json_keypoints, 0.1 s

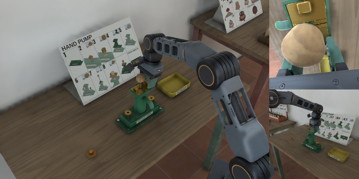R 544 -255 193, 7 16 -99, 93 -37 0, 42. Camera 161 577 1009, 34 -64 -69, -88 -47 0
{"arm": {"points": [535.6, -274.0, 311.2, 514.6, -243.8, 192.8, 572.4, -266.9, 193.0]}}

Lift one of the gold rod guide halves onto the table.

{"arm": {"points": [535.6, -274.1, 311.4, 533.2, -251.3, 193.1, 553.9, -259.5, 193.2]}}
